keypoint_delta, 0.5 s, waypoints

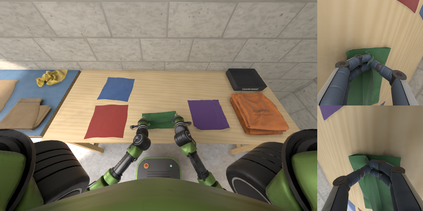R 124 740 333, -4 85 53, 1 53 -85, 0, tips 0 -7 142, 12 7 144, -12 6 144. L -102 741 314, -4 85 53, -8 -53 85, 0, tips 0 5 141, 12 -6 144, -12 -7 144. Base. Head 0 58. Camera 772, 0 85 53, 100 0 0

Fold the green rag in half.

R501497490502506491502505490t500505498i500496498m500496498 L501497500499506491499505490t500498499i500503499m500503499 B500500500
